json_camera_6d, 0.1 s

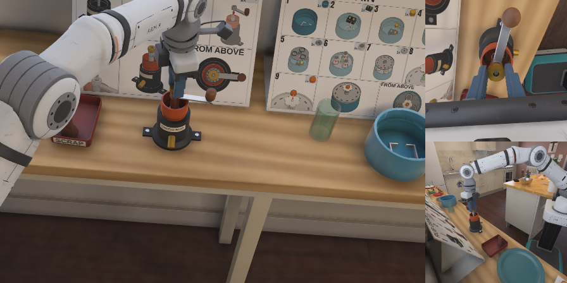R -75 -114 1238, -10 62 78, 31 76 -57, 25. Camera 1055, 11 -62 -78
{"arm": {"position": [-0.075, -0.114, 1.238], "rotation": [0.946, -0.181, 0.270, 0.308, 0.763, -0.568], "gripper": 0.025}}

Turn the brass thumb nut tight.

{"arm": {"position": [-0.076, -0.114, 1.238], "rotation": [0.973, 0.228, -0.046, -0.206, 0.754, -0.624], "gripper": 0.000}}
